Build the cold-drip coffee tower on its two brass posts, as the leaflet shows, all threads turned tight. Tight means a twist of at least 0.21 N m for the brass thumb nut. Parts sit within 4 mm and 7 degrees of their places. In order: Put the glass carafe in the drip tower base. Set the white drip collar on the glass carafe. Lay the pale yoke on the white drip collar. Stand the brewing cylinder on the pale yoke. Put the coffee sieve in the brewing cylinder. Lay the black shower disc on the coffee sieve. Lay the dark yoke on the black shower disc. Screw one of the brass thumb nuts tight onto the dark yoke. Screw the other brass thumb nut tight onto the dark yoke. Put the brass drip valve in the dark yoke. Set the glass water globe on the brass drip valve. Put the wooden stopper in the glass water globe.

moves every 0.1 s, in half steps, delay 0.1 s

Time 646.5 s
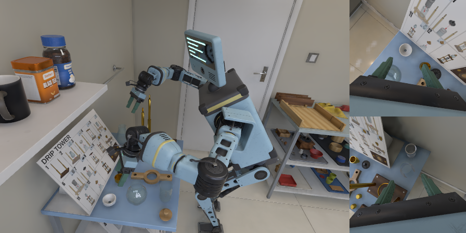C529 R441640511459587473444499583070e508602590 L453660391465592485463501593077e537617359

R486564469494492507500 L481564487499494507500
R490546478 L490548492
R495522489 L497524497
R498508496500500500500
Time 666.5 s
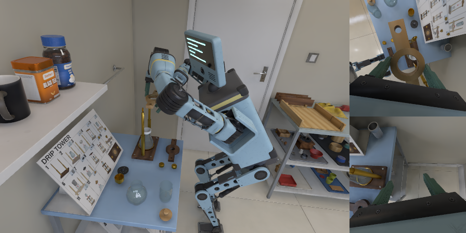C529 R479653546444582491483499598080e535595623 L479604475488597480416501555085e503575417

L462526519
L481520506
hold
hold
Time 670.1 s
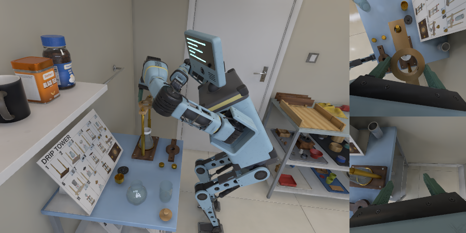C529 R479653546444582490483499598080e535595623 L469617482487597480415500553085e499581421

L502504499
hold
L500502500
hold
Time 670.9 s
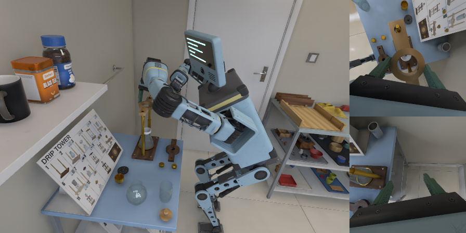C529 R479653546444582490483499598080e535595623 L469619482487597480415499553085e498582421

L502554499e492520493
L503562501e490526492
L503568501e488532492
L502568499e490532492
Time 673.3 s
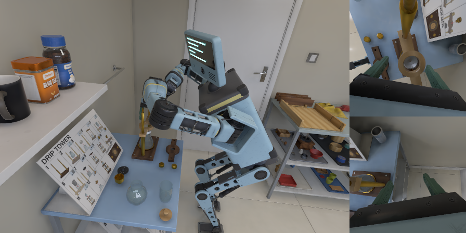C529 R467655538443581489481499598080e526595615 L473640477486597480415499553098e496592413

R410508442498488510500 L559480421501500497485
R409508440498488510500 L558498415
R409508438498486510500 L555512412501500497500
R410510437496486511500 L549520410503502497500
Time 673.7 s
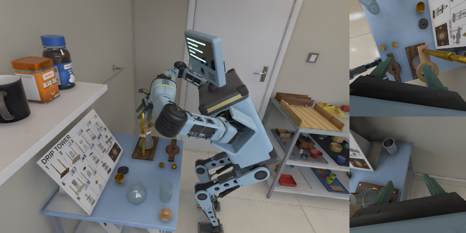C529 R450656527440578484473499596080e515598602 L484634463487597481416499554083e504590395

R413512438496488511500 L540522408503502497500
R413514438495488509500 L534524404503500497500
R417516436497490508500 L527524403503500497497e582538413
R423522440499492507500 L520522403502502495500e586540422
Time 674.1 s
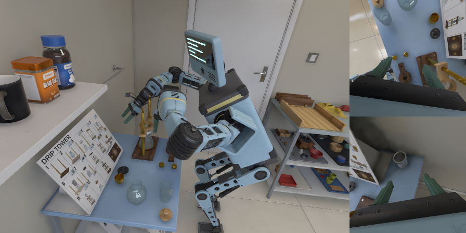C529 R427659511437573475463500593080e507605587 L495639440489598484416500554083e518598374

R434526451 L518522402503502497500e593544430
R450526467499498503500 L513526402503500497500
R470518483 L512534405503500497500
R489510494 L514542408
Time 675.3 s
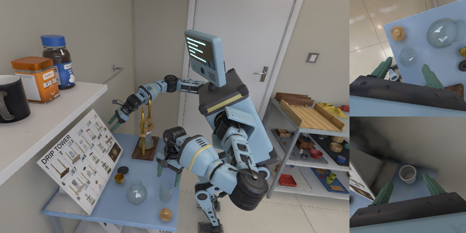C529 R412665499436571472459499591080e501614568 L504663394494599489417501556080e566619351

hold
L497512499
L497524497
L496534495
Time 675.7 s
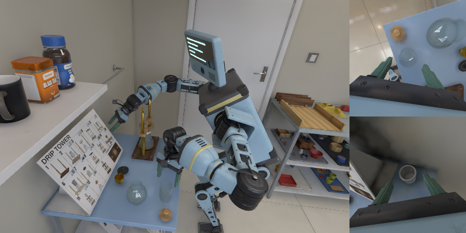C529 R412665499436571472459499591080e501614568 L504664394493599489417501556080e566619351

L496540495
L496538495
L496530495
L498520496
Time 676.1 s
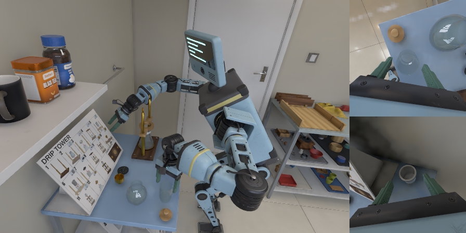C529 R412665499436571472459499591080e501614568 L503673393494599488417501556080e566620351

L500512500
L500506500
hold
hold
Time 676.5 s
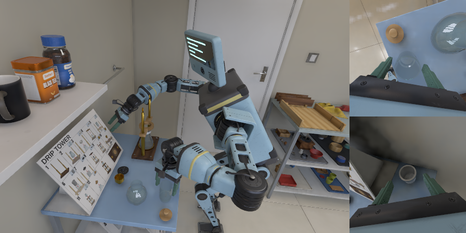C529 R412665499436571472459499591080e501614568 L503676393494599488417501556080e566620351

L500500500500500500463
hold
hold
hold
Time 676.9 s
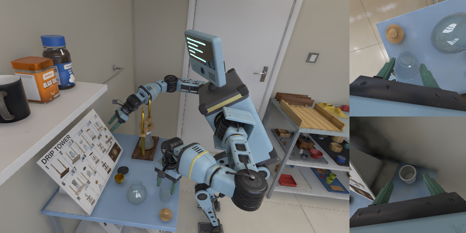C529 R412665499436571472459499591080e501614568 L503676393494599488417501556059e566620351

hold
hold
L497478508
L494454520
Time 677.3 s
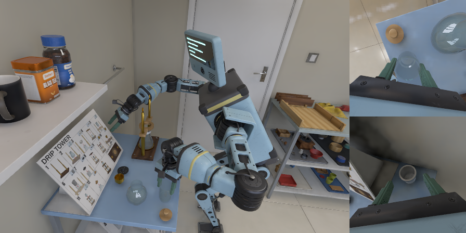C529 R412665499436571472459499591080e501614568 L503676393494599488417501556058e566620351

L488440542500502500500
L480434564500504500500
L480436577500506500500
Re501500502 L481440585500508500500e407462526
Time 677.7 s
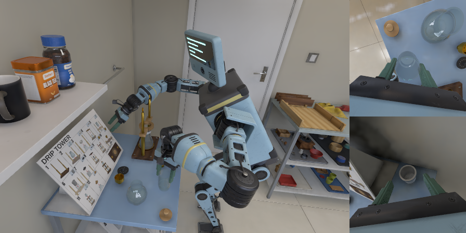C529 R412665499436571472459499591080e501614568 L501665400493599489418501557058e556617352

L483442589500510500500
L483444589502510499500
L483448589502510499500
L483450589500510500500
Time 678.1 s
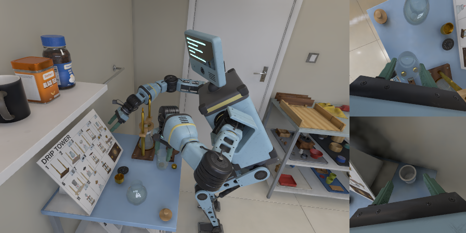C529 R412665499436571472459499591080e501614568 L496652419492599489422501562058e535608360

L482450591500510500500e424446565
L480448592500510500500
L477448589500508500500
L474450588503510501500
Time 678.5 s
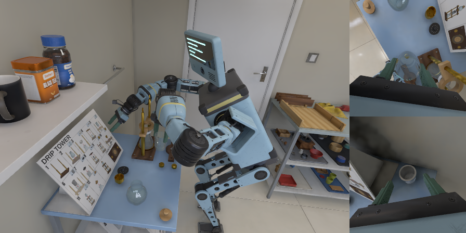C529 R412665499436571472459499591080e501614568 L491639441492599489427501568058e518597374

L470452590503510501500
L468456589500510500500
L459462590500508500500e460466588
L452474587501506502500e465476588
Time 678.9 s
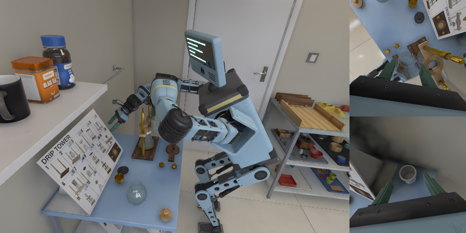C529 R412665499436571472459499591080e501614568 L486630459491599490431501573058e506589393

L446492579501504502500e468492580
L443512567e473502571
L454526545
L471530524
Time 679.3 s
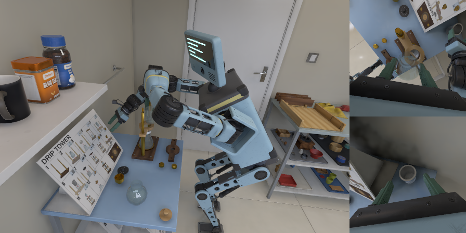C529 R412665499436571472459499591080e501614568 L473626479491599490434501576058e499586411

L484520507
hold
L500502500
hold
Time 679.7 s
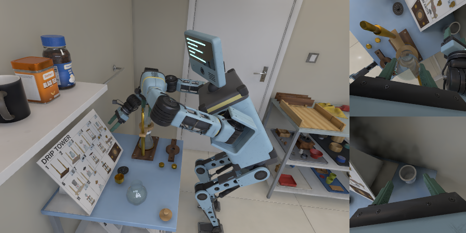C529 R412665499436571472459499591080e501614568 L469630482490599491435501576058e497588415

hold
hold
L501502497
L501506497
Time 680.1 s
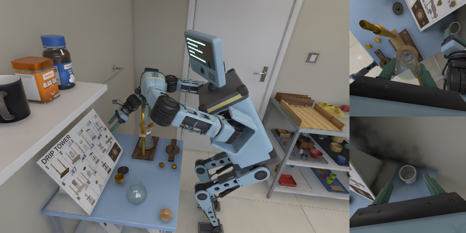C529 R412665499436571472459499591080e501614568 L469631482490599491435500576058e497588414

L499508498
L499508498
L499508498
L500508500
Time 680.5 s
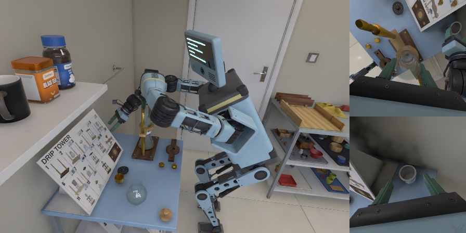C529 R412665499436571472459499591080e501614568 L469632482490599491435501576058e497589414

L500508500
L500510500
L500510500
L500508500
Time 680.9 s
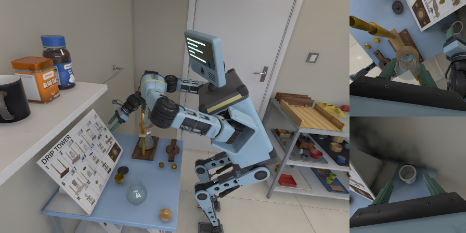C529 R412665499436571472459499591080e501614568 L469634482490599491435501576058e496590414

L500508500
L500508500
L500508500
L500508500
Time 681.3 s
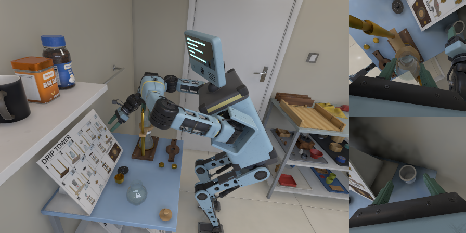C529 R412665499436571472459499591080e501614568 L469636482490599491435501576058e496591413

L500508500
hold
hold
hold
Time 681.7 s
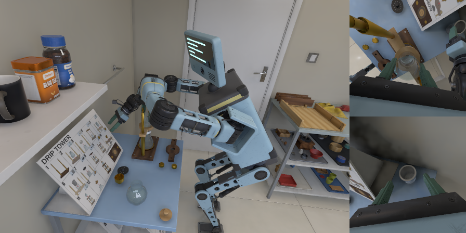C529 R412665499436571472459499591080e501614568 L469638482490599491435501576058e496592413

L500498500500500500513
hold
hold
hold
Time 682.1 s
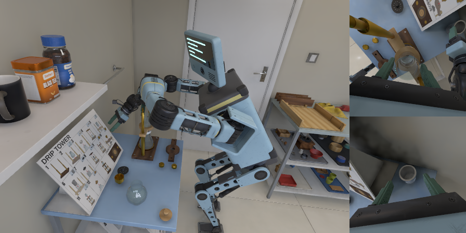C529 R412665499436571472459499591080e501614568 L469638482490599491435501576068e496592413

R497504497 L500492500
R489512494 L500472500
R483520490 L501452497500502500500
R477526488 L504440489e514468496
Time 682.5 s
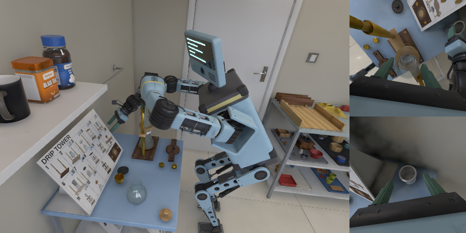C529 R410667499436571472459499591080e501615567 L469635482490599491434501576071e496591414

R473528488 L513442475500506500495e519466483
R475526489 L527456453500512500500e522480457
R483520492 L540476434500520500480
R489512494 L548490421500526500500
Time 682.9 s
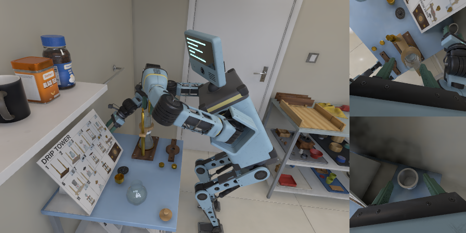C529 R405672496436571471459499591080e501621559 L472623476490599491439501579066e500585409

R494506496500500500462 L547502415499526498485
L538514409499528498500
L521526410499528498500
L499536415499528498500
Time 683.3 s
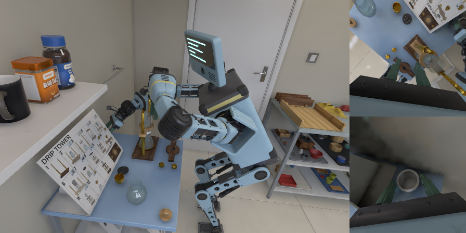C529 R404674495436571471459499591058e501623555 L482623458488599494456500590037e508590389

L475546424499528498500e538540439
L454552437500528500500
L440558450500528500500
L434564460499528498500
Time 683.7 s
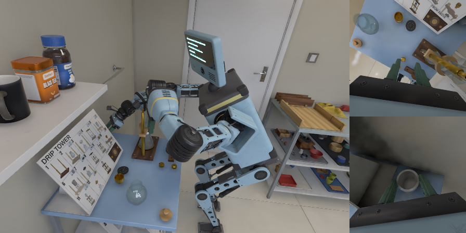C529 R404674495436571471459499591057e501623556 L478633441488599497476501597037e516599375

L436568470500528500500
L437574478501528502500
L438578484498524501500
L440582489498518501500e483526512
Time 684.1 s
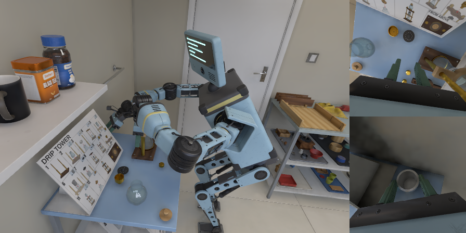C529 R404674495436571471459499591057e501623556 L464648433489599499498501600037e516608373

L447582493501512502500e487522510
L452580495
L460572498
L472556502
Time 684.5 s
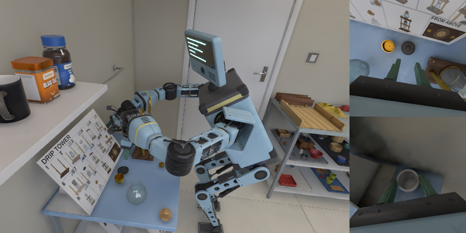C529 R404674495436571471459499591057e501623555 L452666431489599500508501600037e512614376

L484534503
L492514501
L498504501500500500500
hold
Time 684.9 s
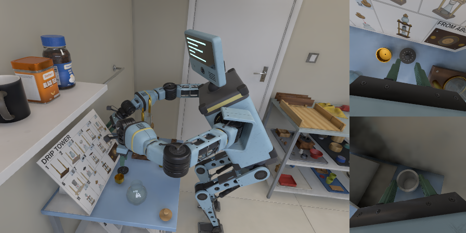C529 R404674495436571471459499591057e501623555 L448675431489599500508501600037e510618378

hold
R502476499
R504450500
R509424500
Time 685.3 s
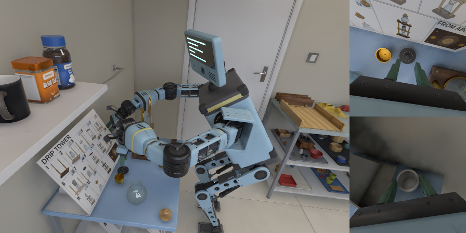C529 R404672495436571471459499591057e501622556 L448675431489599500508501600037e510618378

R515408500
R519400498500502500500
R522398495500504500500
R526402490500506500500
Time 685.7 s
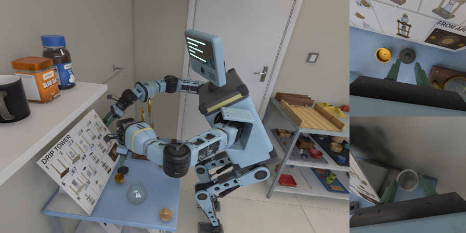C529 R406656495436571472459499591057e501610561 L448675431489599500508501600037e510618378

R532404488500510500500
R540410482500510500500
R548416476500510500500
R559424469500512500500e522434490
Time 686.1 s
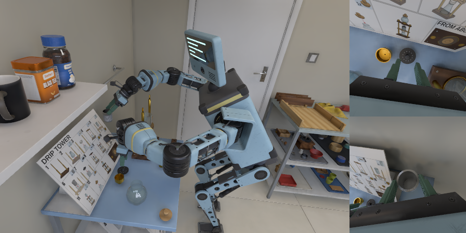C529 R413634493434571475465499593057e504597562 L448675431489599500508501600037e510618378

R570434464500512500500
R579446467500510500500
R584452473500510500500
R589458480499510498500e520460504
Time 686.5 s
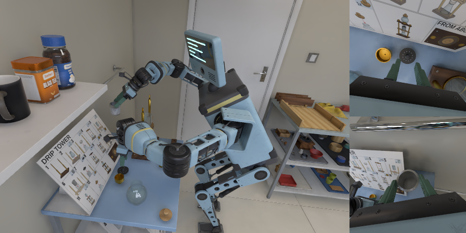C529 R430617485431570482474499596057e509583561 L448675431489599500508501600037e510618378

R595464486499510498500e509482511
R598470493500510500500e505494515
R596478499500508500500e500502515
R594494504e500500515
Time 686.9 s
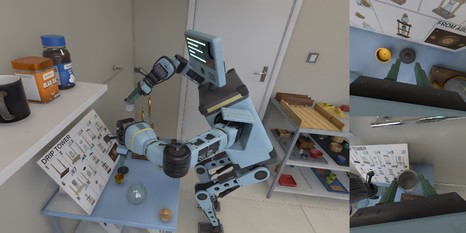C529 R450609482430570487481499598057e512577563 L448675431489599500508501600037e510618378

R587512507e497506519
R562526507e489522514
R531532506e487526510
R512524503
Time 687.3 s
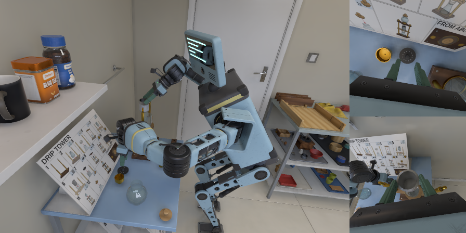C529 R469610483429570489483499599057e511579567 L448675431489599500508501600037e510618378

hold
hold
hold
R500502500
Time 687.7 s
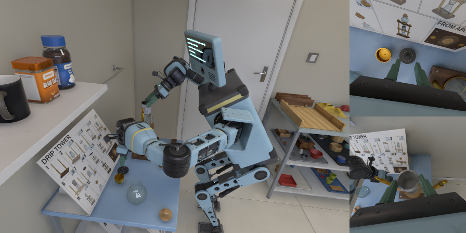C529 R470613484430570489483499599057e510581567 L448675431489599500508501600037e510618378

R501506497501502497500
R501510497
R502510499501500497500
R500510500
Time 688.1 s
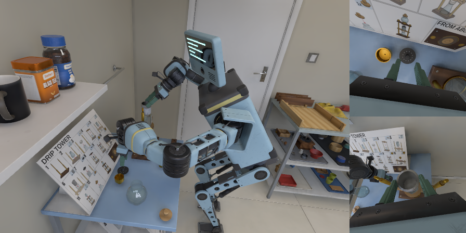C529 R470615483431571490484499599057e510581567 L448675431489599500508501600037e510618378

R500508500
R500508500
R500508500
R500510500
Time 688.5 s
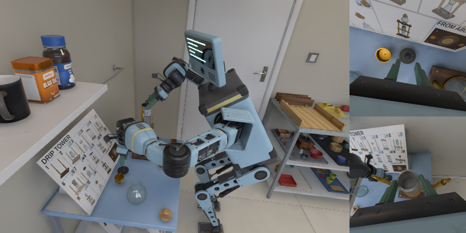C529 R470617483431572489484499599057e510582567 L448675431489599500508501600037e510618378

R500510500
R500508500
hold
hold
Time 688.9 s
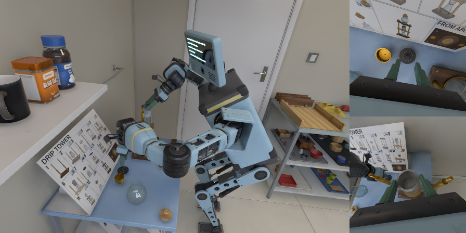C529 R470619483431572490484499599057e509583567 L448675431489599500508501600037e510618378

hold
R500510500
R500520500
R502530499
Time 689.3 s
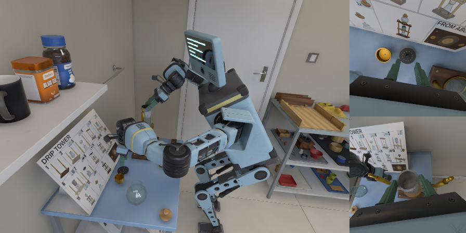C529 R470619483431572489484499599057e509584567 L448675431489599500508501600037e510618378

R503536501
R500532500
R500522500
R502516499
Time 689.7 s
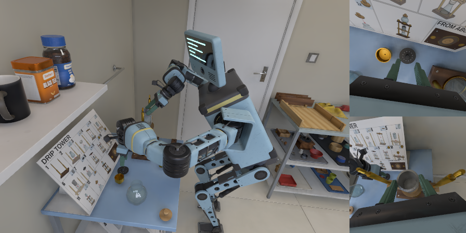C529 R470626484431572490484499599057e508587567 L448675431489599500508501600037e510618378

R500510500
hold
hold
R500502500501500497514
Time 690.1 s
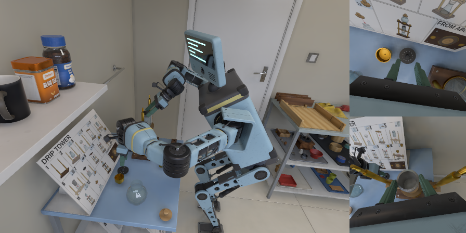C529 R470629483431571489484499599057e507588567 L448675431489599500508501600037e510618378

hold
hold
hold
R501496502 L500502500
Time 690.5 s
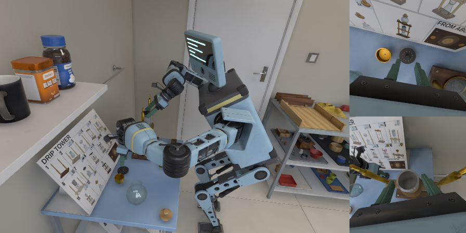C529 R470629483431572490484499599071e507588567 L448675431489599500508501600037e510618378

R506482504 L497512499
R515466509 L496524500
R537462523 L496536500
R557466538500498496494 L494542501
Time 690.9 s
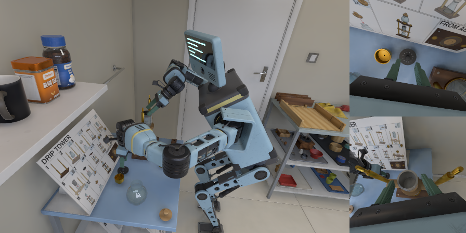C529 R472625484431572490484499599071e508586568 L447678430489599500508501600037e510619378

R565480556502496486500 L496538502
R564494574506496473489 L496530502e497506503
R556504587507494466500 L497522499
R548510592508492464495 L497512499501500502463
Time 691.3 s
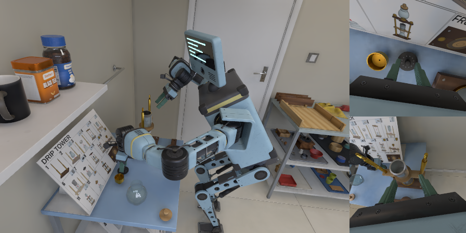C529 R485620496439579489481499598056e512583579 L446686431489599499508501600037e509622379

R543514595510492463500 L500506500
R542512598510494463500
R545510596510494463500e532520571
R549508594512492464500e534518566
